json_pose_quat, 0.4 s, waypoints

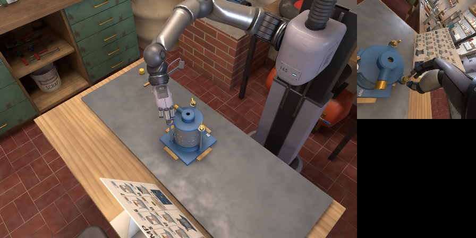R 583 -168 1055, -1 -3 -100, 50 87 -3, 16, tips 13 25 104, 20 54 105, 5 53 105, -8 34 55. Base. Camera 937 292 1755, -41 -47 -78, -73 68 -3
{"arm": {"position": [0.583, -0.168, 1.055], "rotation": [0.001, -0.258, -0.966, 0.014], "gripper": 0.016, "thumb": [0.013, 0.025, 0.104], "index": [0.020, 0.054, 0.105], "middle": [0.005, 0.053, 0.105], "ring": [-0.008, 0.034, 0.055]}, "base": [0.000, 0.000, 0.000]}

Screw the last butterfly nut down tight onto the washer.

{"arm": {"position": [0.582, -0.164, 1.055], "rotation": [0.000, -0.684, -0.730, 0.003], "index": [0.020, 0.053, 0.106], "middle": [0.005, 0.054, 0.105]}}
